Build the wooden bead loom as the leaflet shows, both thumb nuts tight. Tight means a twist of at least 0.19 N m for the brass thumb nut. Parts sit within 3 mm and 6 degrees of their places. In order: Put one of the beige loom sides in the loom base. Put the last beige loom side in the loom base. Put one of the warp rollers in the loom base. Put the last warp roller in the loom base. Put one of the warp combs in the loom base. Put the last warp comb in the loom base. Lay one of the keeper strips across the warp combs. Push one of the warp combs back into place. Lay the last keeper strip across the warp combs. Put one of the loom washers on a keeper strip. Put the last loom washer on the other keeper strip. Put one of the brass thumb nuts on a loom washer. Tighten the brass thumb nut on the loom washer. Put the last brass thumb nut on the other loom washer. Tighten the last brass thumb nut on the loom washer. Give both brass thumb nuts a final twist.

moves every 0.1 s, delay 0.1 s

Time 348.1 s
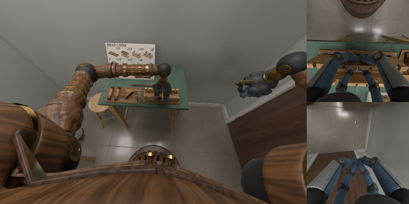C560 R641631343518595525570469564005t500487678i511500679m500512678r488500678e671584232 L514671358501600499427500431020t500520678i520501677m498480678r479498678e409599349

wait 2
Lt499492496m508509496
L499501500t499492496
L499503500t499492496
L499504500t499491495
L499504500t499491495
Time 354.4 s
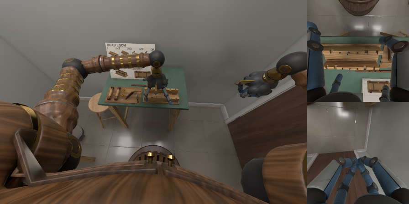C560 R640631343518595525570469564005t500487678i511500679m500512678r488500678e671584232 L499654361504600506424507436166t500593679i641500662m500407679r355500658e393591345

L441500508516511497500t500495500m500511500e435495463
L440500508514513500500t500493500m500511500e439493460
L440500508511513503500t500492500m500512500e448487461
L441501509507513506500t500492500m500512500e455481464
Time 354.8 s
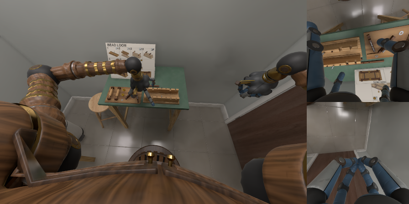C560 R641631343518595525570469564005t500487678i511500679m500512678r488500678e671584232 L474654366507596526413519455144t500585679i641500662m500421679r355500658e366587327

L442502509504513508500t500493500m500512500e460480465
L441502510502514508500t500493500m500512500e467477466
L441503510499514508500t500492500m500512500e471475468
L441503510496513508500t500492500m500512500
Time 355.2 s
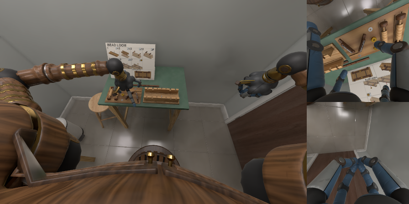C560 R641631343518595525570469564005t500487678i511500679m500512678r488500678e671584233 L447655371502596528403509476119t500575679i641500662m500436679r355500658e350577311

L441505510492512507500t500491500m500512500
L441507511488512505500t500489500m500512500
L443509512485512503500t500488500m500513500
L448512510486510501500t500488500m500513500e495492492
